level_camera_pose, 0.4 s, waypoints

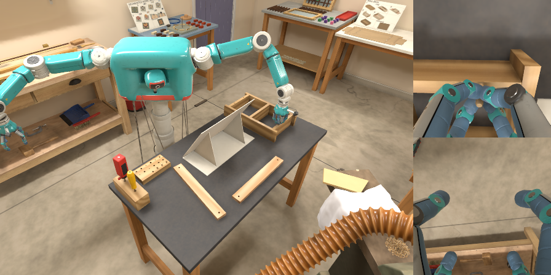R -966 879 992, -1 100 2, -99 -1 11, 92, tips 0 -53 124, 53 0 123, 0 52 123, -53 0 123. L 435 930 1231, 4 100 1, 2 1 -100, 1, tips 0 4 120, 6 0 121, 0 -10 123, -6 0 122. Base. Camera 1033, 0 65 76, 100 -1 0
R258720498499600502401499511092t500500500i500500500m500500500r500500500 L609733558504600501502501400001t500500500i500500500m500500500r500500500 B500500500

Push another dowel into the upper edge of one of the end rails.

L609733558503600501502501400000t501478482i464497461m502541456r534497467
